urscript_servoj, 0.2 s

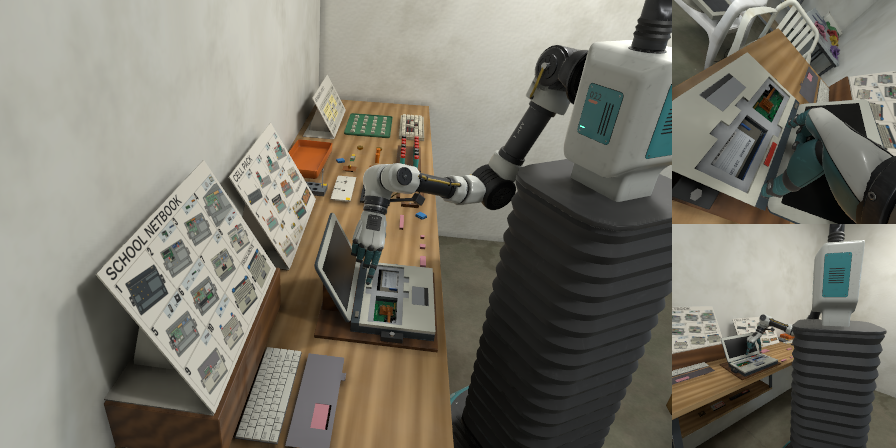R joints 11 9 98 38 -84 -58, 468 -201 74, 9 -5 -99, 49 87 0, 68, tips 15 -10 123, 15 104 124, 6 43 74, -10 40 66, -22 39 59. Torso joints 450. Base. Camera 971 746 810, -34 -80 -50, -93 37 3
servoj([0.1985, 0.1610, 1.7054, 0.6623, -1.4681, -1.0065])
rq_move(73)
set_thumb([0.015, -0.010, 0.123])
set_index([0.015, 0.104, 0.124])
set_middle([0.006, 0.043, 0.074])
set_ring([-0.010, 0.040, 0.066])
set_little([-0.022, 0.039, 0.059])
set_torso([0.450])
set_base([0.000, 0.000, 0.0000])

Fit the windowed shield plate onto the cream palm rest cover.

servoj([0.2001, 0.1645, 1.7205, 0.6646, -1.4808, -0.9963])
rq_move(97)
set_thumb([0.015, -0.003, 0.124])
set_index([0.015, 0.098, 0.125])
set_ring([-0.010, 0.041, 0.065])
